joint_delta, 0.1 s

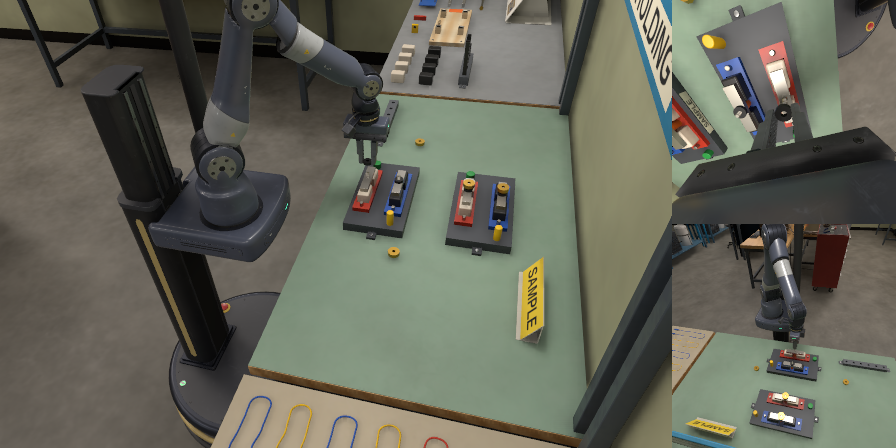R joints -35 27 103 0 50 -55, 370 220 979, 1 0 -100, -100 -1 -1, 23. Torso joints 546. Base. Camera 657 -912 1816, -24 70 -67, 96 27 -6

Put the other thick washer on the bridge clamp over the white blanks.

R502513506506479495491 B500500500
